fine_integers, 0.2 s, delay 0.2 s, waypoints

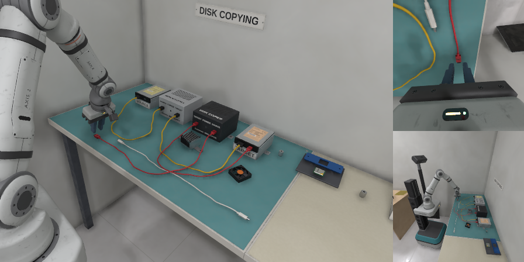R 439 334 48, -4 35 -94, -99 -11 0, 21. Base. Camera 44 -546 637, 63 56 -54, 70 -72 7
43861,33402,4764,-21437,19228,3903,2070,0,0,0

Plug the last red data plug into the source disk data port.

43859,33410,4307,-21416,19234,3901,2159,26,0,0
